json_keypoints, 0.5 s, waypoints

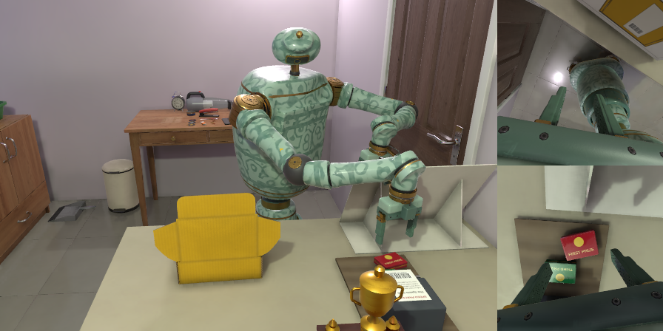R 624 -191 888, -4 2 -100, 41 91 0, 92. L 378 99 889, -15 0 -99, -40 -92 6, 44. Base. Camera 1044 -1150 1490, -67 64 -37, 69 72 -2
{"right": {"points": [628.9, -193.8, 1008.1, 600.9, -242.8, 888.2, 646.5, -140.1, 888.3]}, "left": {"points": [395.7, 98.5, 1008.1, 365.3, 69.9, 891.2, 390.6, 128.1, 887.7]}, "base": [0.0, 0.0, 0.000]}

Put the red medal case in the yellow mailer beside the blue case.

{"right": {"points": [628.8, -193.3, 930.8, 600.9, -242.2, 810.9, 646.5, -139.6, 811.0]}, "base": [0.1, 0.1, 0.000]}
